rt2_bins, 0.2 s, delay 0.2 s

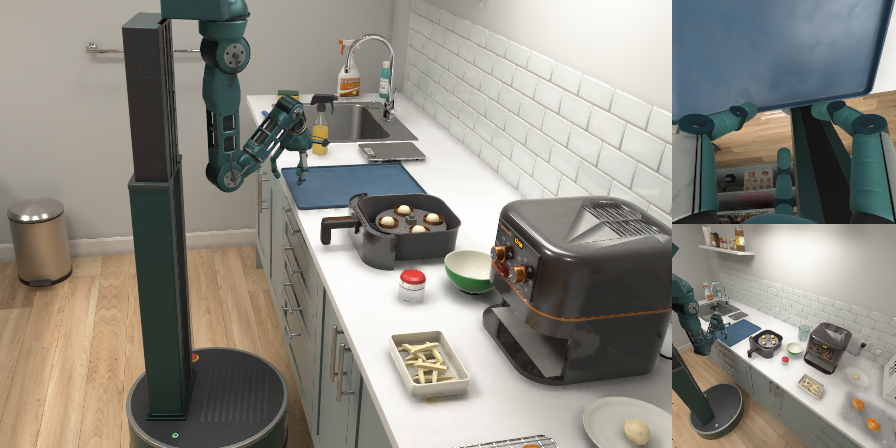R 262 167 64, -10 0 -100, -49 -87 5, 70, tips 0 -43 153, 38 22 152, -37 22 153. Base. Camera 255 -1823 878, 7 90 -44, 100 -5 5

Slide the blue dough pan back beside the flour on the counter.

0 123 133 114 128 127 136 133 128 128 128 128 128 128 128 128 128 128 128 128
